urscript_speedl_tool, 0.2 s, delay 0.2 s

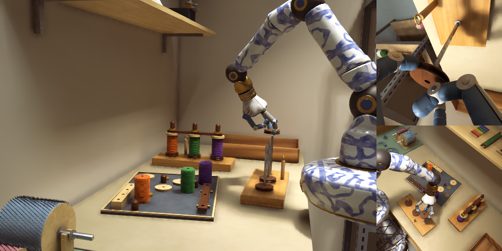R 293 220 1367, 50 86 12, -47 15 87, 49, tips 0 -37 139, -18 -10 99, -35 22 148. Base. Camera 1189, 0 14 99, 100 -2 0

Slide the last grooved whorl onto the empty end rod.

speedl(in_tool([0.012, 0.004, 0.019, 0.03, 0.00, 0.04]), a=5)
rq_move(193)
set_thumb([0.000, 0.000, 0.000])
set_index([0.000, 0.000, 0.000])
set_middle([0.000, 0.000, 0.000])
set_base([0.000, 0.000, 0.00])
